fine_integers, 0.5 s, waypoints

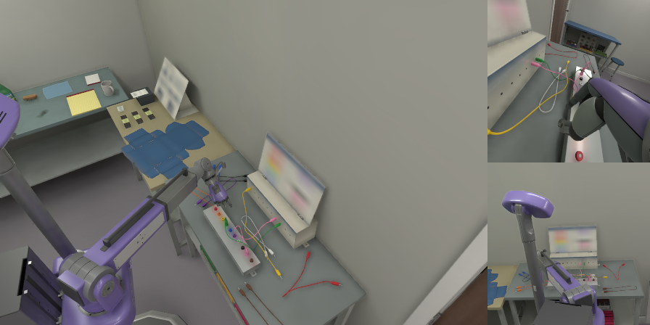R 627 346 113, 34 2 -94, 3 -100 -1, 8, tips 15 29 122, 15 67 123, 6 36 86, -8 31 78, -19 32 70. Base. Camera 400 -661 1392, 21 68 -70, 95 -32 -3
62680,34622,11326,-30808,-438,-5458,802,1467,2854,12207,1510,6695,12281,642,3617,8640,-831,3086,7811,-1855,3232,7017,0,0,0

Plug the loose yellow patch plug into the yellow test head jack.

63688,30911,14766,-30364,1815,-6141,796,1484,2867,12208,1502,6683,12306,648,3594,8642,-825,3042,7712,-1811,3231,6983,0,0,0
